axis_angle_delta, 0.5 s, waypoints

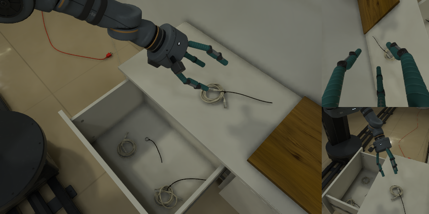R 853 -102 454, 74 -20 -64, -54 -74 -40, 90. Camera 595 -490 1000, 13 49 -86, 96 -29 -2

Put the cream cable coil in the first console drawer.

position: 0.8 0.0 0.0; rotation: -0.61 -0.72 0.32 1.6; gripper: 8.7
